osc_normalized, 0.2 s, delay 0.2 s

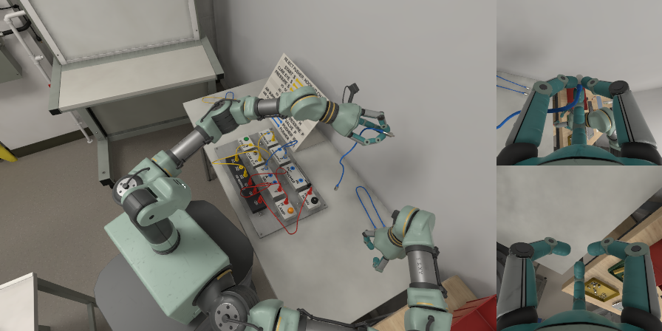R 474 -399 198, 0 0 -100, -16 -99 0, 29, tips 0 -23 132, 19 11 132, -19 11 133. L 632 -200 486, 54 -80 -26, 15 -22 97, 7, tips 0 12 145, 10 -5 145, -9 -6 144. Base. Camera 9 -293 1044, 41 40 -82, 71 -71 0

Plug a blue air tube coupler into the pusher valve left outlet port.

[0.000, 0.000, 0.000, 0.000, 0.000, 0.000, 0.60, 0.000, 0.000, 0.000, 0.000, 0.000, 0.000, 0.000, 0.000, 0.000, -0.072, -0.121, 0.005, 0.000, 0.000, 0.000, 0.71, 0.000, 0.000, 0.000, 0.000, 0.000, 0.000, 0.000, 0.000, 0.000, 0.000, 0.000, 0.000]
